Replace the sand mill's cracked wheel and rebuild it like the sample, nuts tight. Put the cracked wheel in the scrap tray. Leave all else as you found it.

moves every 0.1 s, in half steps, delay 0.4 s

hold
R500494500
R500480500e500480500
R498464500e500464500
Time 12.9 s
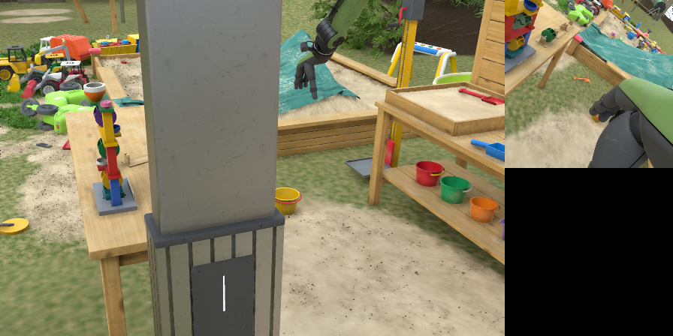C525 R542619647500600500466500594096t515488623i521606624m504606625r487607622e574513587

R498456498e500458500
R498462498e500464498
R500478498e500480498
hold
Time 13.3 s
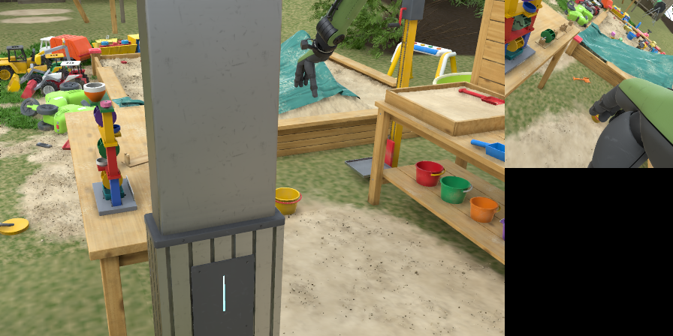C525 R542615647500600500466500594096t515488623i521606624m504606625r487607622e574509587

hold
hold
hold
hold
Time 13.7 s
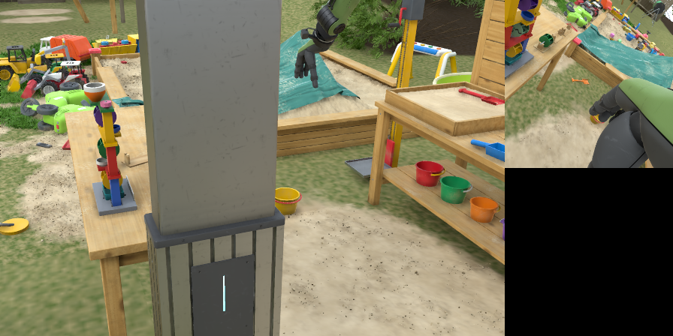C525 R542610647500600500466500594096t515488623i521606624m504606625r487607622e574504586

hold
R502498502502500498500
R504496503507500497500
R507496506511500494500
R509494506514500493500
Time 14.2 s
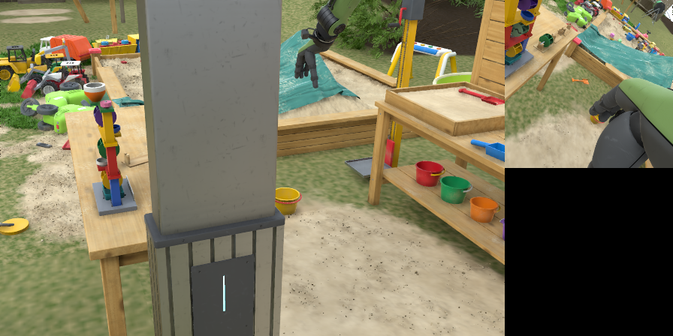C525 R542610647500600500466500594096t515488623i521606624m504606625r487607622e574504587

R511490506517502489500
R513488507519502488500
R513490505522502484500
R511490504522504482500
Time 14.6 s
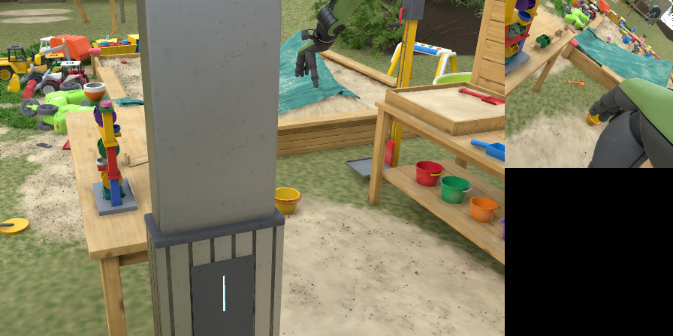C525 R543610648502600504466497594096t515488623i521606624m504606625r487607622e576506584

R507488504520506480500
R504488501519506479500
R498488500517506477500
R491488496515508477500
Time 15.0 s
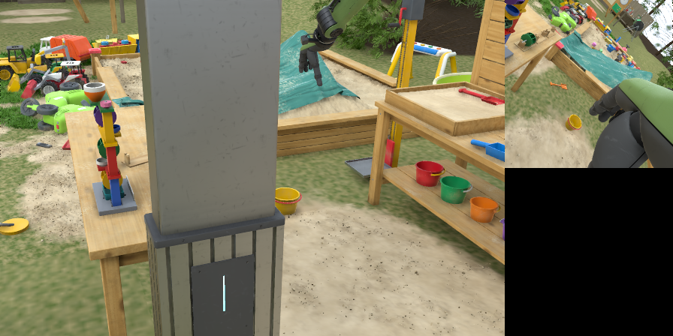C525 R546607650513597519466486593096t515488623i521606624m504606625r487607622e581515574

R484490491509508475500
R476490489505508476500
R466488487500506478500
R456486485496504479500
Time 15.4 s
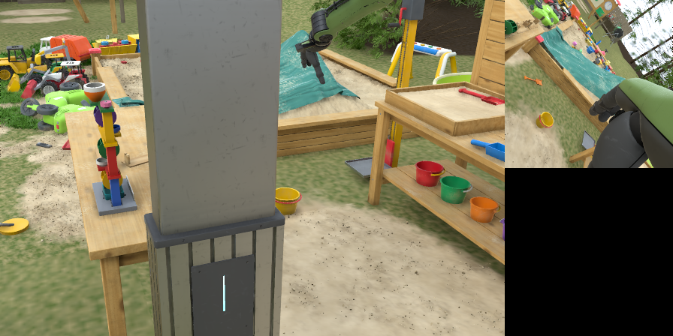C525 R547605651529591531468479592096t515488623i521606624m504606625r487607622e583531563

R449484481492502480500
R443482480487500483500
R437480479485496485500
R433478478484492489500
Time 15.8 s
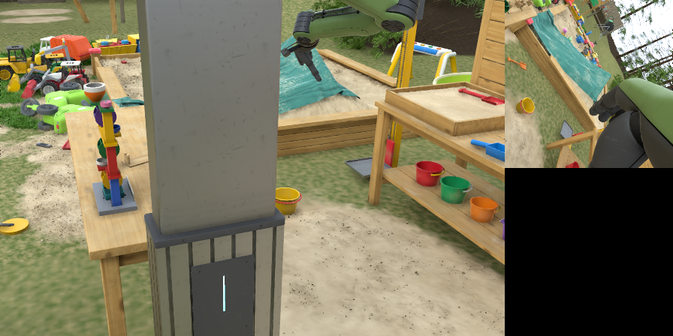C525 R542602648544584531470482593096t515488623i521606624m504606625r487607622e576552556

R429476477484490491500
R429474477483486492500
R431474478483484494500
R435474479485482495500
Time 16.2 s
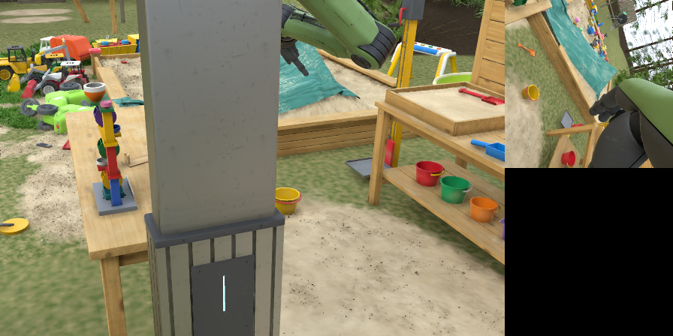C525 R531598644554581524467494594096t515488623i521606624m504606625r487607622e560572555

R439472479486482497500
R447474481488482498500
R453476482490484498500
R462480486492486498500
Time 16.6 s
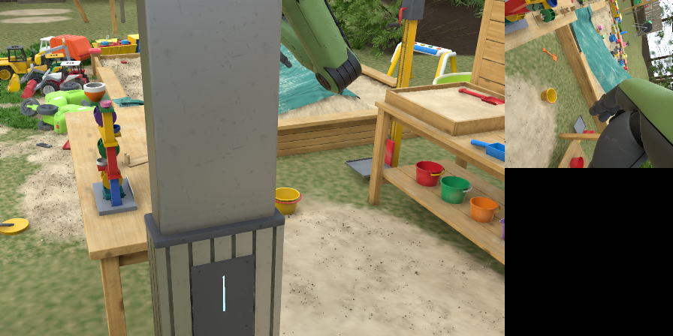C525 R517593639555581520458507590096t515488623i521606624m504606625r487607622e542583559

R472484488494490501500
R481490492496492499500
R489494496498496500500
hold
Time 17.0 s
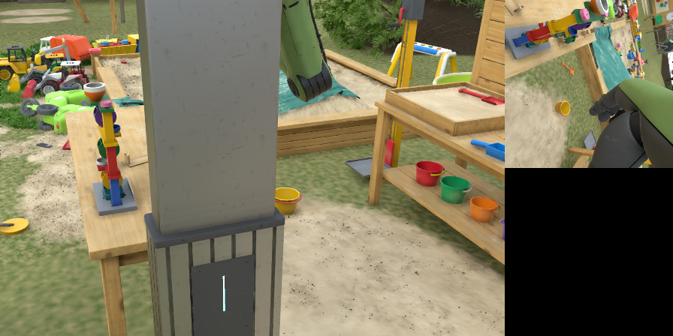C525 R507588635554582520448514584096t515488623i521606624m504606625r487607622e532587562

hold
hold
B500500503
B499500509
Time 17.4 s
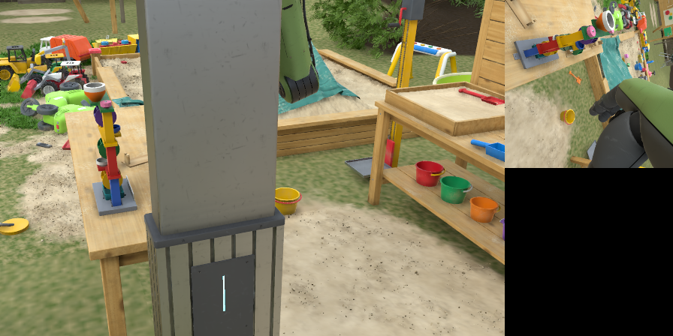C525 R502586634553582521443516581096t515488623i521606624m504606625r487607622e525589564

B498500518
B497500527
R498500500 B496500535
B495500543
R498500500500500500500 B494500551
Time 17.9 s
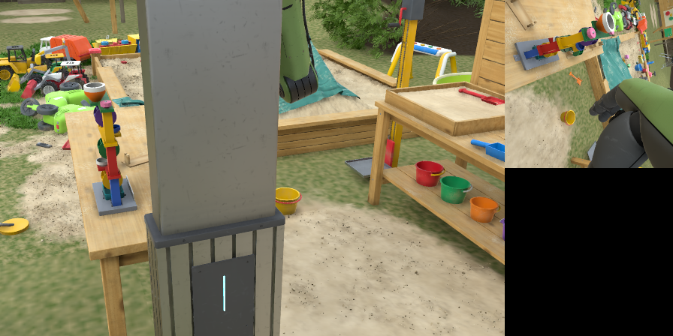C525 R501586634553582521442516580096t515488623i521606624m504606625r487607622e524589565

R498498500 B494500558
B493500563
R498500500 B493499569
R498500500 B492499574
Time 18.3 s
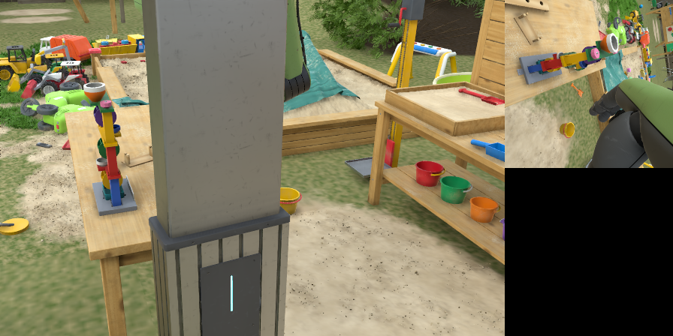C525 R488586635550582527434516573096t515488623i521606624m504606625r487607622e518589569

B491499579
B491499581
B491499584
B491499586
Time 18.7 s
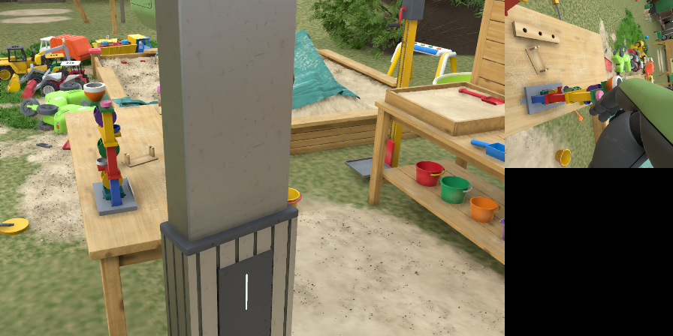C525 R465586633544582536421516559096t515488623i521606624m504606625r487607622e506589575

R498500500 B490499587
R498500500500498500500 B490499587
B491499586
R500500498500500500500 B491499584
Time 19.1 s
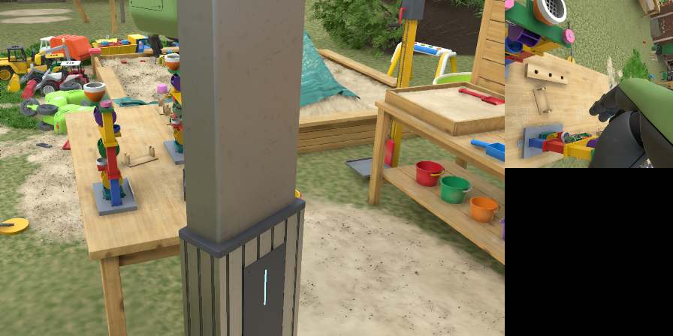C525 R437586625534582545409516539096t515488623i521606624m504606625r487607622e491589578

B491499581
B491499578
B492499573
B493499568
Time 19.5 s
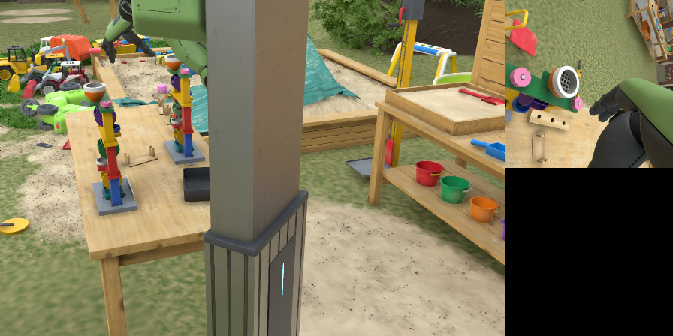C525 R410586610522582553402516514096t515488623i521606624m504606625r487607622e474589578

B494499562
R500500500 B494499556
B494499549
R502500500 B495499542
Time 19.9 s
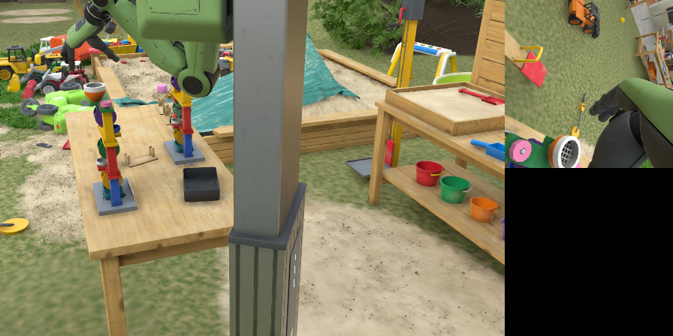C525 R391586591510582556402517493096t515488623i521606624m504606625r487607622e461589574

B497500534
B498500525
R500500502 B498500517
B499500509
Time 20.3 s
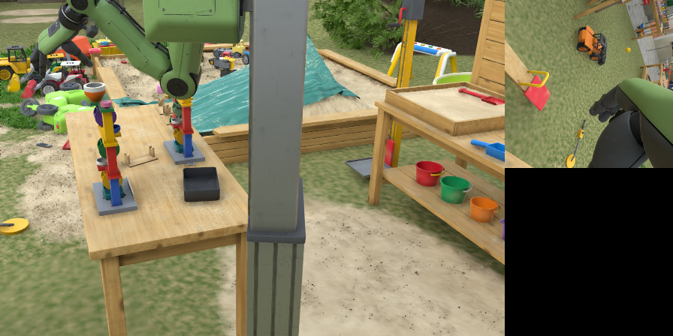C525 R381586577502582557404517479096t515488623i521606624m504606625r487607622e454589571

B495500510
B484499522
B470499540
R507496497 B461498552
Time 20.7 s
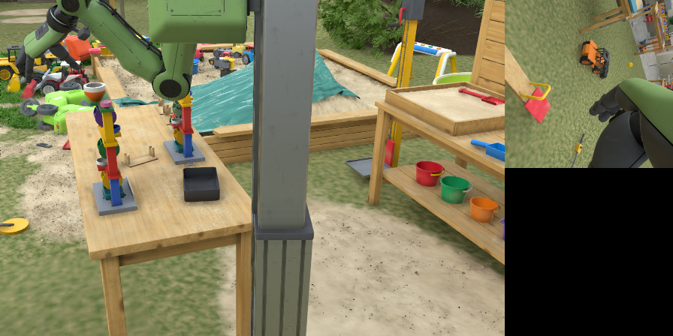C525 R376586569497582557406517471096t515488623i521606624m504606625r487607622e450589568

B457498556
R504498499 B459498555
B468499542
B480499521
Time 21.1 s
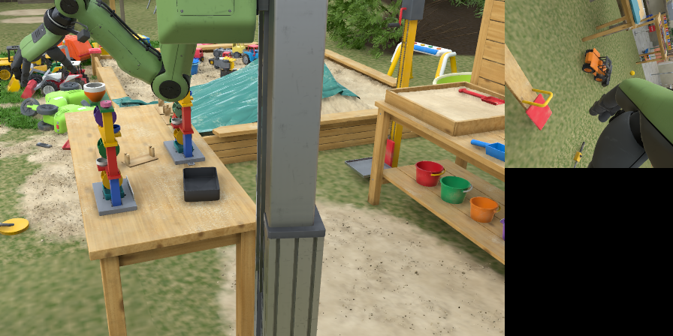C525 R378586560493582556408517464096t515488623i521606624m504606625r487607622e453589565

R498504502
R508500489 B499500507
R514498470 B500500506
B498500507
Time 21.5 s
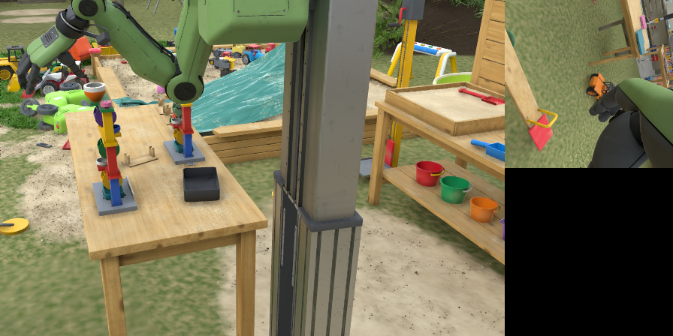C525 R386585547485582555414516451096t515488623i521606624m504606625r487607622e459589562

R505504438504502501500 B497500507
B496500507
B495500509
B494500509
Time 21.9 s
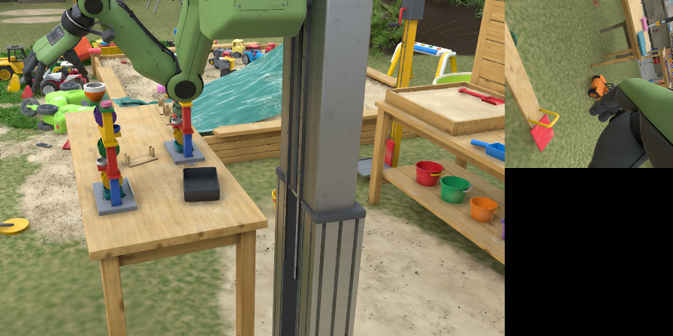C525 R387585553484583553415516450096t515488623i521606624m504606625r487607622e458589562

B493500510
B492500510
B491500511
B491500512
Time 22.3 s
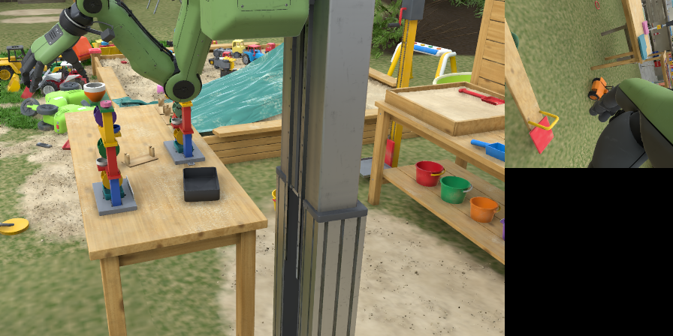C525 R386585550483583553416517448096t515488623i521606624m504606625r487607622e458589562

B490500513
B490500514
B489500514
B489500515
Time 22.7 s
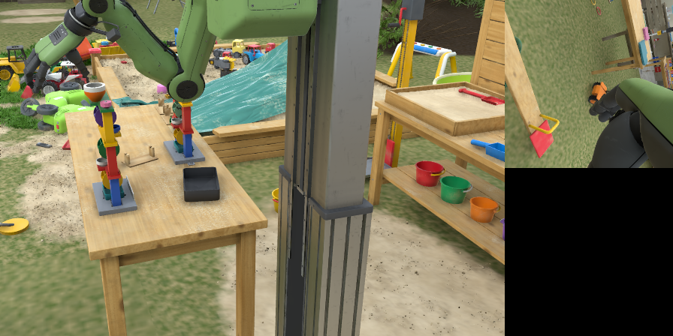C525 R389585548481583553418516445096t515488623i521606624m504606625r487607622e460588561

B488500514
B487500514
B487500514
B487500514
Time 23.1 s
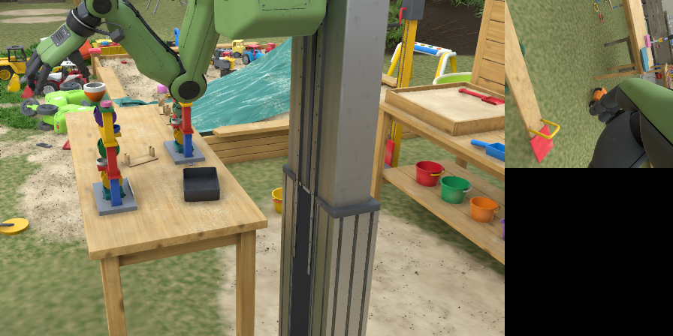C525 R391585542479583552420517442096t515488623i521606624m504606625r487607622e461589560

B488500514
B489500515
B490500515
B491500515
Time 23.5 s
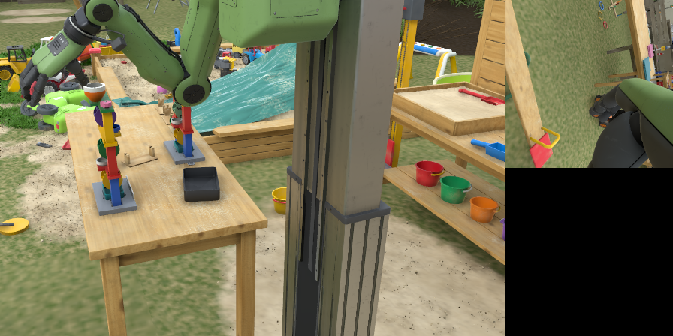C525 R395585529477582553423517439096t515488623i521606624m504606625r487607622e467589561

B491500515
B492500514
B492500513
B492500511
